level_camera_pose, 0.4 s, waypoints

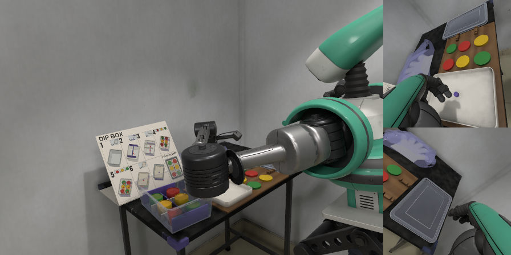R 560 342 1237, 0 100 1, -66 -1 75, 96, tips 15 -12 123, 21 106 124, 4 106 125, -13 107 122, -28 104 102. L 74 416 950, 0 100 -1, -25 -1 -97, 53, tips 15 -13 124, 24 -80 125, 6 -81 125, -10 -40 65, -22 -39 59. Base. Camera 1341, -1 24 97, 100 5 0
R640586559500600501434499575096t500500500i500500500m500500500r500500500l500500500 L519604487500600499475499403053t500500500i500500500m500500500r500500500l500500500 B500500500

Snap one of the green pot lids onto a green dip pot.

L552607512501600500477500403053i499500500l500500501
